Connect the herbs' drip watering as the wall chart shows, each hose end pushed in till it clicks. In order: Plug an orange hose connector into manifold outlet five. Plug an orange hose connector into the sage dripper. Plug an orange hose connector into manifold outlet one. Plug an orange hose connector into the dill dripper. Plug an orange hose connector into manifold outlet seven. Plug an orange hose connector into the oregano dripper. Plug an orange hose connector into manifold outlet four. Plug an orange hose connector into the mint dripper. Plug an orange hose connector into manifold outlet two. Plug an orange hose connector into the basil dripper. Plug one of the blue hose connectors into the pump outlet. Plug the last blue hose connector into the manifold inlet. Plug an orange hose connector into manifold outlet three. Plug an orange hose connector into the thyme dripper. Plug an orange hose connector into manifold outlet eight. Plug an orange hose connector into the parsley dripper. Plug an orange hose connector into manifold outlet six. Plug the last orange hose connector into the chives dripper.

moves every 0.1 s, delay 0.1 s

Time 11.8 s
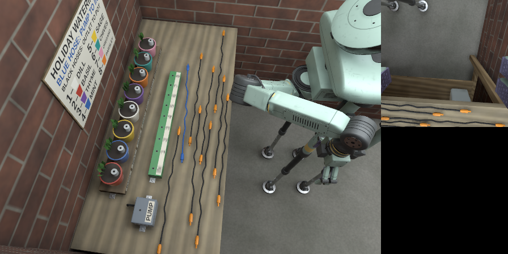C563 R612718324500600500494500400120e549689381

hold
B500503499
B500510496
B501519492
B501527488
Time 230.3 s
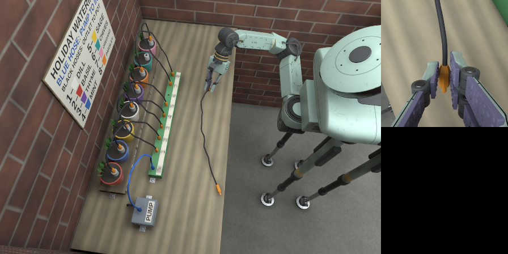C563 R524760435470584455418501557013e622746479

R471495507488510511500
R471496507488510511500
R471496507488511511500
R472496506489510511500
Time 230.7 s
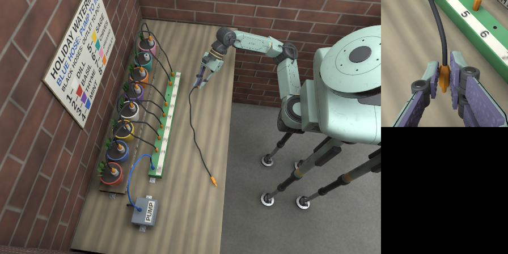C563 R511758438451569447428501569013e621756480

R471497504490510512500
R470499502491511512500
R470500501491511513500
R471501500491511514500
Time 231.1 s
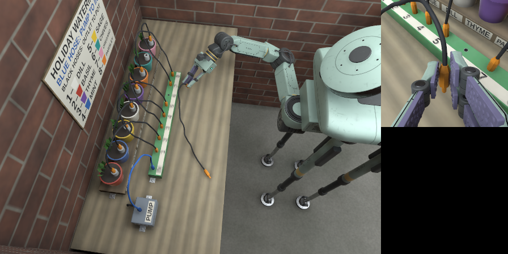C563 R497757439430549448440501580013e620768481

R471503497491510514500
R470504494492510514500
R472506492493510513500
R475506491494509512500e497513498
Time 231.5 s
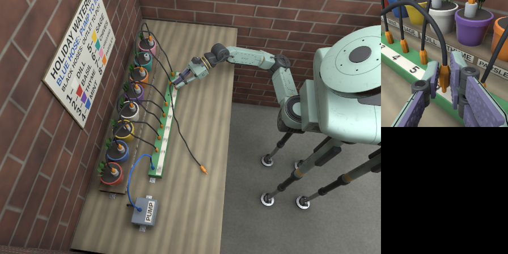C563 R486758438417531453451500587013e618776480

R481505492495507510500
R487504493497504507500
R494502496499502503500
hold
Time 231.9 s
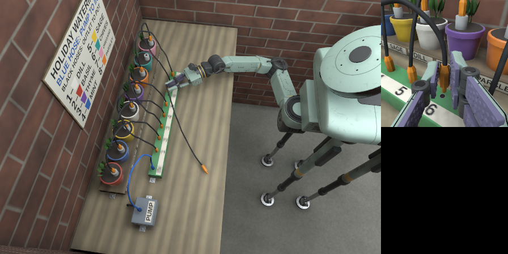C563 R478760435410517459458500591014e616780479

hold
hold
hold
R501503499501500499500
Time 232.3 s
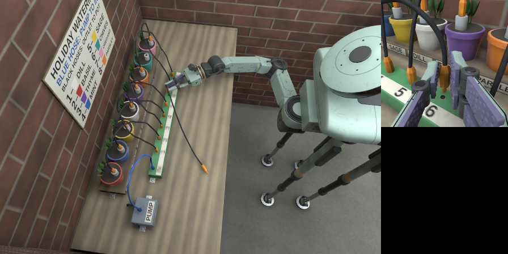C563 R478760435410517460459500591014e616780479

R501506498502500499500
R501507498
R500506499
R500507500
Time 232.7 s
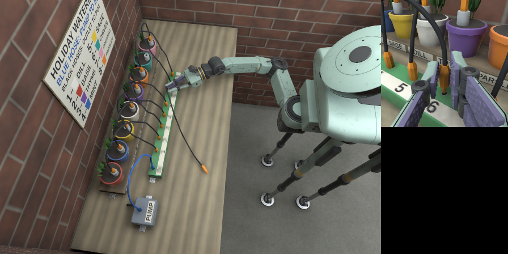C563 R479763434410519460459499591014e617780479

R500509500
R500510500
R501512500
R500512500500500498500
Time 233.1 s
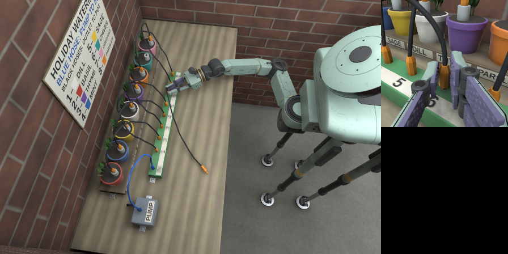C563 R479765434410517460459498591014e617782479

R499512500501500496500
R499512499502499494500
R499507499
R499503499501500498500
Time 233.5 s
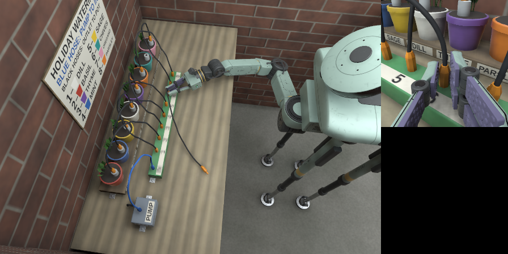C563 R479766435410519460459498591014e617782479

R500499500499500500500
R500498500
hold
hold
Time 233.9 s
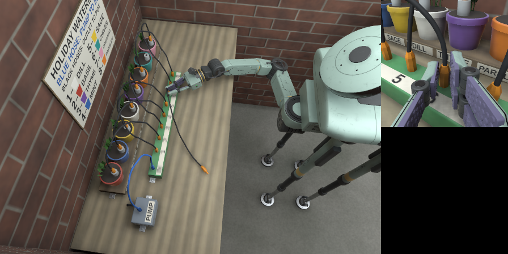C563 R479766435411520460459499591013e617782479

R500498500500500501514
hold
hold
hold
